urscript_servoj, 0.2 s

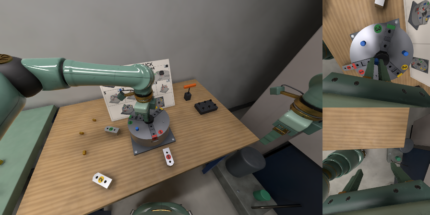R joints 116 87 -103 128 -124 114 -28, 350 -384 197, 0 0 -100, 52 -86 0, 80. L joints 104 23 -103 99 123 -94 4, 465 71 142, 0 1 -100, 99 -16 -1, 13. Torso joints 319. Base. Camera 154 1 535, 69 1 -72, 1 -100 0
servoj([2.0298, 1.5150, -1.8048, 2.2342, -2.1601, 1.9962, -0.4832]) # right
rq_move(70) # right
servoj([1.8224, 0.3951, -1.8044, 1.7327, 2.1448, -1.6477, 0.0761]) # left
rq_move(226) # left
set_torso([0.319])
set_base([0.000, 0.000, 0.0000])

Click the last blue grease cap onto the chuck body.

servoj([2.0298, 1.5158, -1.8047, 2.2339, -2.1588, 1.9950, -0.4836]) # right
servoj([1.8293, 0.2414, -1.7866, 1.6136, 2.1826, -1.6561, 0.1098]) # left
rq_move(255) # left
set_base([0.000, 0.000, -0.0004])
